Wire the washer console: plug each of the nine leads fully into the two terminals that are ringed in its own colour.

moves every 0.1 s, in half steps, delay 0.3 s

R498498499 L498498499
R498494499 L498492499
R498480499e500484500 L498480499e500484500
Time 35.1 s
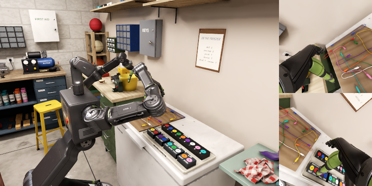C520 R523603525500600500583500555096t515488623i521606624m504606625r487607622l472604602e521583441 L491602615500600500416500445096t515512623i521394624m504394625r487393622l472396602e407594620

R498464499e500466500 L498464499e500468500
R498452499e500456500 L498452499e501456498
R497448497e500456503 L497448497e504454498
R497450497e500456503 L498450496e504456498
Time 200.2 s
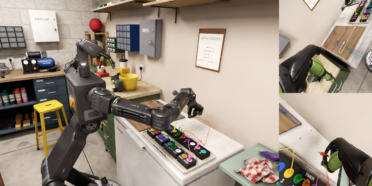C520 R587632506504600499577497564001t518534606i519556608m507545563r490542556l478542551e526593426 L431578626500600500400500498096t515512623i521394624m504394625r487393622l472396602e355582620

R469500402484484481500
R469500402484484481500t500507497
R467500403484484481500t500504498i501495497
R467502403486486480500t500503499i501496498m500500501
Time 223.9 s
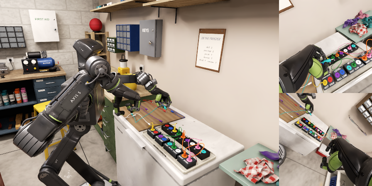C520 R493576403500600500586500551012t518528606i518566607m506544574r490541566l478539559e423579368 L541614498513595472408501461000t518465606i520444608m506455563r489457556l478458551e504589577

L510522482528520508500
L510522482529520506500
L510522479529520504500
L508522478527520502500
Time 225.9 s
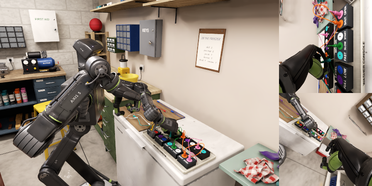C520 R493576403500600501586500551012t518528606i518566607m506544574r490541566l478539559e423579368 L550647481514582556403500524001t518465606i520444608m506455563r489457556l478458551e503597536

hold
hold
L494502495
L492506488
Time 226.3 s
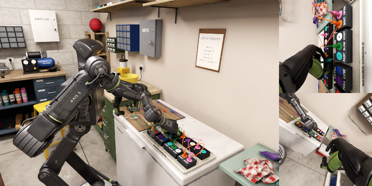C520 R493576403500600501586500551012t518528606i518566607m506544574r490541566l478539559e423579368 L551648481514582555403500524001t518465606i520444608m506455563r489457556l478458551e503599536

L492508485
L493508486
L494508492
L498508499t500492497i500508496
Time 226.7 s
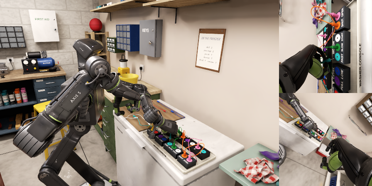C520 R493576403500600500586500551012t518528606i518566607m506544574r490541566l478539559e423579368 L550649479514582555403500524001t518465606i520444608m506455563r489457556l478458551e502599534

L503506505
L505506510
L505508510
L503508505
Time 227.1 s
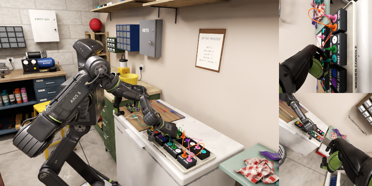C520 R493576403500600501586500551012t518528606i518566607m506544574r490541566l478539559e423579368 L550652477514582555403500524000t518465606i519444608m506455563r489457556l478458551e501601532

L500504500e495514490
L495500496e494518489
L492498491
L489498485
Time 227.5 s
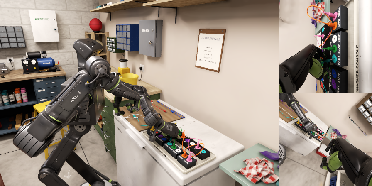C520 R493576403500600500586500551012t518528606i518566607m506544574r490541566l478539559e423579368 L551653479514582555403500524000t516465606i519444608m506455563r489457556l478458551e501601533

L489498482
L490498484
L491500489
L492500493500500500500
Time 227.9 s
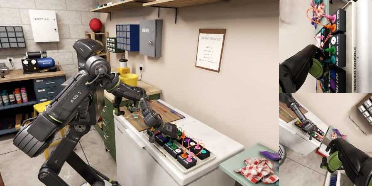C520 R493576403500600501586500551012t518528606i518566607m506544574r490541566l478539559e423579368 L550653476514582555403500524000t516465606i519444608m506455563r489457556l478458551e500603531

L495500496
hold
hold
hold
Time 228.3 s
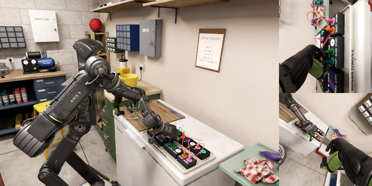C520 R493576403500600500586500551012t518528606i518566607m506544574r490541566l478539559e423579368 L549653474514582556403500524001t516465606i518444608m506455563r489457556l478458551e499603528

L496500502
Lt502490495i502510494
L494502500t503487494i503512493
L493502499i503513492
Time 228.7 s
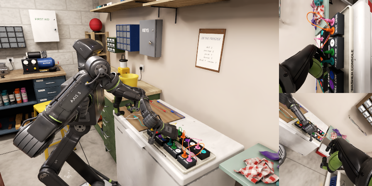C520 R493576403500600500586500551012t518528606i518566607m506544574r490541566l478539559e423579368 L549653474514582556403500524001t516465606i518444608m506455563r489457556l478458551e499603528

L494504498t502487493
L494504498
L494506500
L494506500
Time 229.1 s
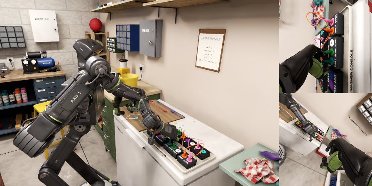C520 R493576403500600501586500551012t518528606i518566607m506544574r490541566l478539559e424579368 L549653474514582556403500524000t517465606i518444609m506455563r489457556l478458551e499604528

L494506500
hold
hold
hold
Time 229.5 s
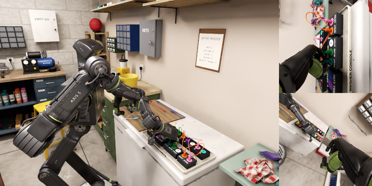C520 R493576403500600500586500551012t518528606i518566607m506544574r490541566l478539559e423579368 L549654473514582556403501524000t516465606i518444609m506455563r489457556l478458551e499604527

hold
L496500502
L497496500499500502500t502492496i502508495m500500503r500501502l501501502
L497490503486500504500t501498499i500500498m500500506r501503505l501503504
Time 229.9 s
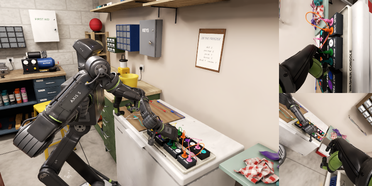C520 R493576403500600500586500551012t518528606i518566607m506544574r490541566l478539559e423579368 L549654473514582556403501524000t516465606i518444609m506455563r489457556l478458551e499604527

L498482506474500506500t501503500i499495499m500501510r500501506l501502505
L501476508469500508500i499495499m500501509r500501505
L501472508471500506500t500504500i499495500m500501506l500500502
L499482507482500503500t500502500i500498500m500499505r500500502l500500502
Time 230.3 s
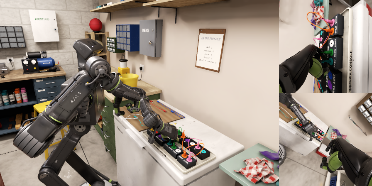C520 R493576403500600501586500551012t518528606i518566607m506544574r490541566l478539559e424579368 L549653473512586550403500524001t517465606i518442608m506456567r490459559l478460554e499604529

Lm500499501r500500502
Lt500499500i500501500r500500502l500500502
Lr500500502
Lm500500499l501500501
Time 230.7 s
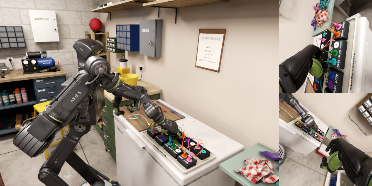C520 R493576403500600500586500551012t518528606i518566607m506544574r490541566l478539559e423579368 L549649474509593535403501524007t517469606i518437608m506457576r490459563l478460557e502605539

Lr500501501l501500501
Lt500496500i500505500
hold
L499496502i501505500
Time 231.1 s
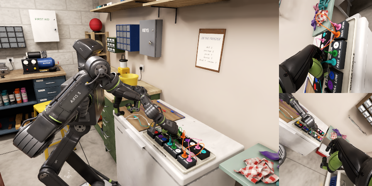C520 R493576403500600501586500551012t518528606i518566607m506544574r490541566l478539559e423579368 L549650474509593535403501524006t517468606i518438608m506456575r490459565l478461559e502605539

Lt500498500i501505500
Li501505500
Lt500500501i500505500
Lt500504500i500505499
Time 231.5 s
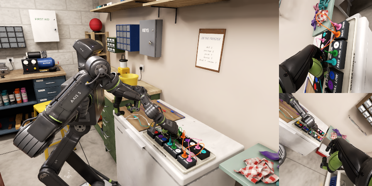C520 R493576403500600500586500551012t518528606i518566607m506544574r490541566l478539559e423579368 L549649474509593535403501524000t517464606i519443608m506456574r490460566l479461559e502605539

L499504502t500502500i500501500
L497510503t501496498i501504497m500500499
L496514502m500500498r500499498l500500498
L496514502499500502500m500500497
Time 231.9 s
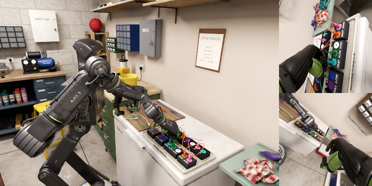C520 R493576403500600501586500551012t518528606i518566607m506544574r490541566l478539559e423579368 L549649474509593535403501524000t517465606i519448608m507456574r490460566l479461559e502605539

L497518503t501494498i501505497m500500497r500500497l500500497
L499520504i501506497m500500497r500500497
L497522503t501493498m500500497
L496526505
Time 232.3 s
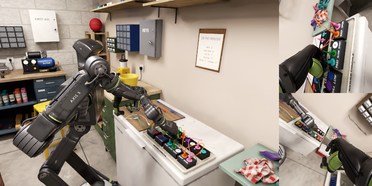C520 R493576403500600500586500551012t518528606i518566607m506544574r490541566l478539559e423579368 L549651473509593534403501524000t517464606i519447607m507456572r490459564l478460558e502606538

L496530505t501491497i501508497m500500498r500499498l500499499
L499532504
L498534506
L499536507
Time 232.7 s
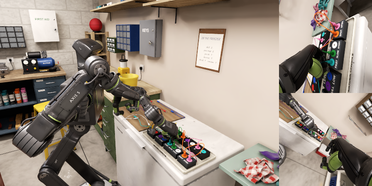C520 R492576403500600500586499551012t518528606i518566607m506544574r490541566l478539559e424579368 L549652473510594534403502524000t517465605i519447606m507456569r490459561l478460556e502607538

L499536507502500504500t503495499i501506499l501500499
L501538508
L499538510505500504500t504496500i501505500m500500502r500500501l501501501
L501540511
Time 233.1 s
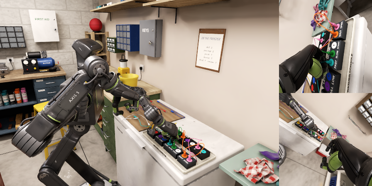C520 R492575403500600500586499551012t518528606i518566607m506544574r490541566l478539559e423579368 L549653473510594533403502524000t514464605i519446606m507456568r490459560l478460555e502607538

L501544511
L501546511503498505500
L501548511
R509500502 L500548513503500508500r500500501
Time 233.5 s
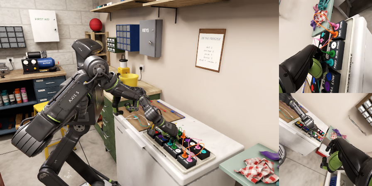C520 R492575403500600500586499551012t518528606i518566607m506544574r490541566l478539559e423579368 L549653473510594534403502524000t514464604i520446606m507456569r490459561l479460556e501607538

L500546513502500510500
L500546513503498508500
L500546513505498507500t505495500i500507500
L500544513503500508500
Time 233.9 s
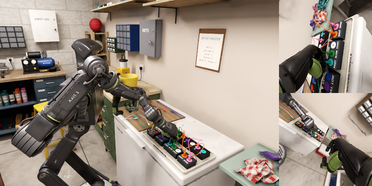C520 R492575403500600500586499551012t518528606i518566607m506544574r490541566l478539559e424579368 L549653473509594533403500524000t513464604i520445605m507456569r490459561l479460556e501607537

L498542514502500510500t505494500i501508500m499500500r500500499
L498542514503498508500
hold
hold
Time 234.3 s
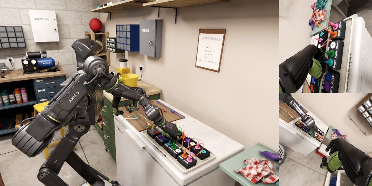C520 R492576403500600501586499551012t518528606i518566607m506544574r490541566l478539559e424579368 L549653472506594533403498525000t513464604i519445605m507456569r490459562l479460556e501607537

hold
L497516513m501500499l500499499e505488504
L497494513t504499501i499502501m501500501r500500501l500500501e509474505
L498484511t504505502i499493502m500501504r500500502e506480502
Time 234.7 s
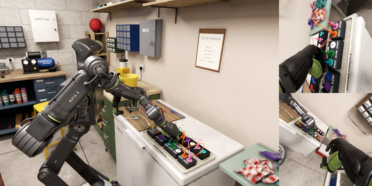C520 R492575403500600500586499551012t518528606i518566607m506544574r490541566l478539559e424579368 L549653473505594533403496524000t513464604i520445605m506456569r490459561l479461556e501607537

L496474507t502508502i498488501m500500505r499499503
L493462486t501507501i498489501m500500504r500500502l500500502
L492452467t500504500r500500502e497454461
L493430462499502502500l500500502e499436462
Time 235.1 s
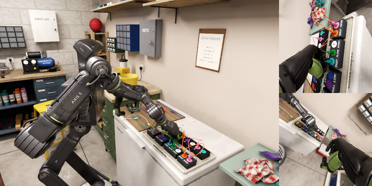C520 R494576403500600501586500551012t518528606i518566607m506544574r490541566l478539559e424579368 L549651474502594535403494523002t517466606i519443607m506457571r490459562l479460557e503603538

R499500504 L491410474497502500500r500501501e501426477
R499510526 L480412514494504500500r500501501e512428529
R500520552503500500500 L467424559492506501500r500501501e521436576
R500532579504500501500 L463442589492506501500e518436605
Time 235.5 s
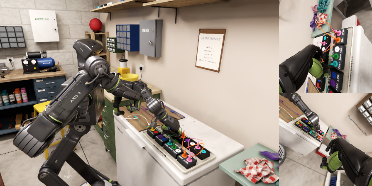C520 R493576403500600501586500551012t518528606i518566607m506544574r490541566l478539559e424579368 L547638467503594534403494524011t518472606i518434608m507456574r490459565l478461559e503594533

R500542595504498501500 L459454599493504502500e509454609
R500546598507498501500 L458460601495504503500e501474609
R501546596507498501500 L458462598495504503500
R501548596507500501500 L459460597495504503500
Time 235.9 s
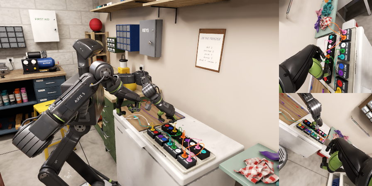C520 R493582415499600502586499551012t518528606i518566607m506544574r490541566l478539559e423578368 L541623480504596529404496529012t518472606i518434608m507456574r490460566l478461559e506579547

R502546599507500501500 L458460598493504502500
R500546601507498501500 L458462601493504502500
R500546601506498500500 L458462601496504502500e462488602
R500538582506500500500 L458460601496504502500
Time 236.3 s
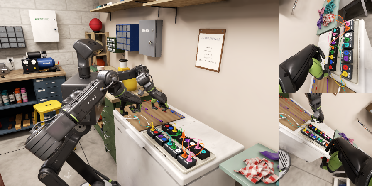C520 R494593436498600507586498552012t518528606i518566607m506544574r490541566l478539559e431581368 L532615500504597524405496532012t518472606i518434608m507456574r490460566l478461559e505575571

R499518544 L460462592495504503500
R497502513502500501500 L474476557
R497496500 L489490519
hold
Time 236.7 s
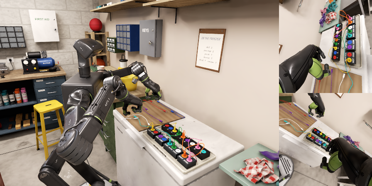C520 R495602455498599511585496553012t518528606i518566607m506544574r490541566l478539559e452589371 L524607521504598520406497535012t518472606i518434608m507456574r490460566l478461559e497573594

hold
hold
R497498503
R505500512 L493494515498502499500
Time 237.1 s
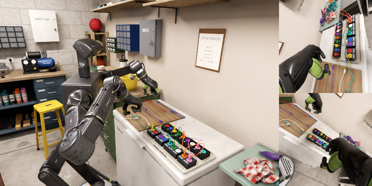C520 R494602456497599512585496553012t518528606i518566607m506544574r490541566l478539559e454589372 L522605526503598519407496536012t518472606i518434608m507456574r490460566l478461559e492573601

R519504530 L484488534497502500500
R538508551503500500500 L476480558496502502500
R556510570504500501500 L470472580494504500500
R563512581504498501500e597520562 L467468590493504502500
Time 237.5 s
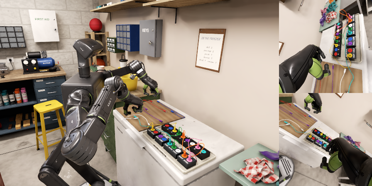C520 R496602457497599512585496553012t518528606i518566607m506544574r490541566l478539559e455590373 L521604527504598519407497537012t518472606i518434608m507456574r490460566l478461559e492573602

R563512583504498498500 L464468593493504502500
R558514582504500498500 L461466591493506502500
R550518586506500500500 L463464589493506502500
R536524590506500500500 L464466588495504503500
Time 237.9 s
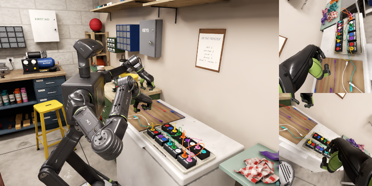C520 R508605472496599515584495553012t518528606i518566607m506544574r490541566l478539559e476595384 L515599544503599514408497539012t518472606i518434608m507456574r490460566l478461559e479575617

R520530594506500500500 L465468589496504502500
R505534595506500500500 L465466589496504502500
R500536595506500500500 L464466588495504503500
R496536594507500498500 L464466588493504502500
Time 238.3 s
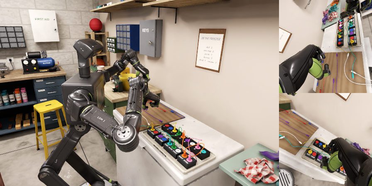C520 R518610492495598518584494553012t518528606i518566607m506544574r490541566l478539559e491599400 L507592564503600509410498543012t518472606i518434608m507456574r490460566l478461559e457578630

R496536594506500500500 L465466586493506502500
R494538593506498500500 L466468582495506503500
R490542592506498500500 L470470575496504502500
R482548585506500500500 L473474562496502502500
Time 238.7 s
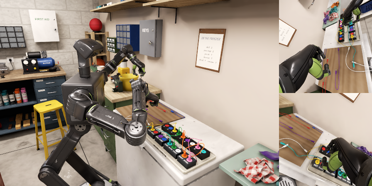C520 R519618513495597522584492554012t518528606i518566607m506544574r490541566l478539559e500605417 L500585584502600504411500546012t518472606i518434608m507456574r490460566l478461559e437581636

R472556576506500500500e499534562 L479480545499502502500
R464562569507500501500e493538554 L486486528499502502500
R458564564507500501500 L491490513
R456568563506498500500 L495494506
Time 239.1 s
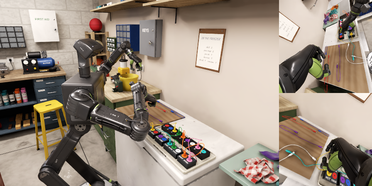C520 R516628534494597525584491554012t518528606i518566607m506544574r490541566l478539559e503611434 L494579600501600500412501548012t518472606i518434608m507456574r490460566l478461559e426582636

R456568563506498500500 L496496502
R456568563506500500500
R456568563504500501500e477534554
R460562555e484518549
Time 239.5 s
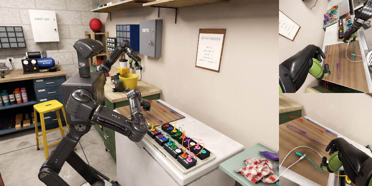C520 R507643549493595529583489554012t518528606i518566607m506544574r490541566l478539559e500620446 L493578603500600499413500549012t518472606i518434608m507456574r490460566l478461559e424582636

R468550543503500500500e483518541
R475536532
R484522518
R491510508
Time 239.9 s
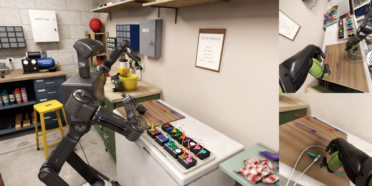C520 R499657562493595531583489554012t518528606i518566607m506544574r490541566l478539559e496628457 L492578604500600499413500549012t518472606i518434608m507456574r490460566l478461559e424582636

R496502502
hold
hold
hold
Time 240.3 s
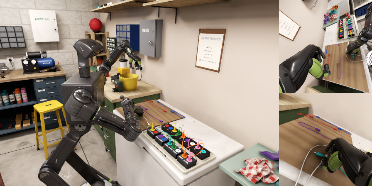C520 R496662566493595532583488554012t518528606i518566607m506544574r490541566l478539559e493631461 L492578604500600500413500549012t518472606i518434608m507456574r490460566l478461559e425583636

hold
L498498496
R500498494 L498496493
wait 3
R493500505496506505500
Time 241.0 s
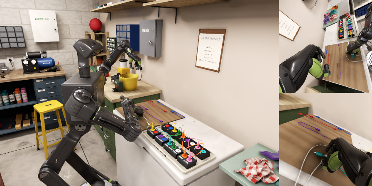C520 R496662566493595532583488554012t518528606i518566607m506544574r490541566l478539559e493631461 L492577603500600499413500549012t518472606i518434608m507456574r490460566l478461559e425582636

R490506512495512509500
R487510515492514512500
R487514515492514512500
R491514508495510509500
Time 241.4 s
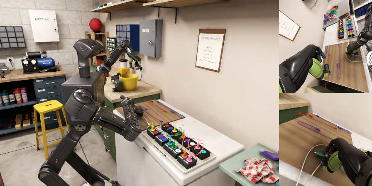C520 R496663567492595531585491552012t518528606i518566607m506544574r490541566l478539559e492631462 L493577603500600500413500549012t518472606i518434608m507456574r490460566l478461559e425582636

R496516502 L498498496
R498512499
R498508499500502500500
hold
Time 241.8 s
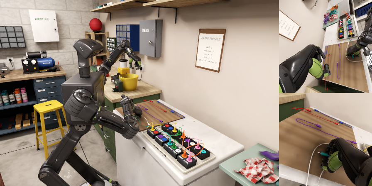C520 R494666569487595527590500544012t518528606i518566607m506544574r490541566l478539559e490632469 L492578603500600499413500549012t518472606i518434608m507456574r490460566l478461559e425582636

R497500497500500500500
hold
R500500497m500500501
hold
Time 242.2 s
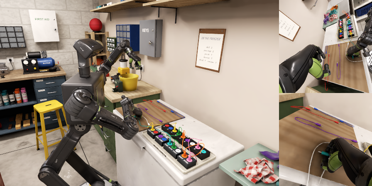C520 R494668570487595527590500544012t518528606i518566607m506544574r490541566l478539559e489633469 L493578603500600500413500549012t518472606i518434608m507456574r490460566l478461559e425582636

hold
hold
Rm500499502
Rt500505500i500495500m500500501
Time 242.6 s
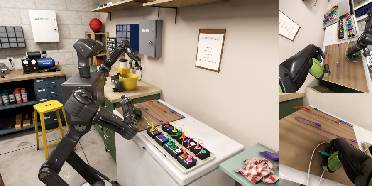C520 R494668570487595527590500544012t518528606i518566607m506544574r490541566l478539559e489633469 L492578603500600499413500549012t518472606i518434608m507456574r490460566l478461559e425582636

R497492497
R497486497
R498488499i501495500
Rt500501500
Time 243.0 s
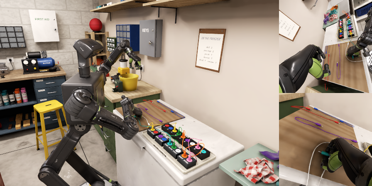C520 R494668569487595527590500544008t518530606i518563608m506543574r490541566l478539559e489633469 L492578603500600500413500549012t518472606i518434608m507456574r490460566l478461559e425582636

Rt500502500i501495500
Rt500503500i500495500
Rt500503500i500495500
Rt500500499i500499499
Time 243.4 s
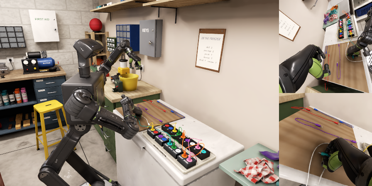C520 R493666569487595527590500544002t518534606i519558608m506544574r490541566l478539559e489633469 L493578603500600499413500549012t518472606i518434608m507456574r490460566l478461559e425582636

Rt501503497i501496496m500500498r500500498l501500499
Rt501507496i502494495m500500497r500500497l501500497
Rm500500497
Rt500508496i501492496m500500497r500500497l501500497
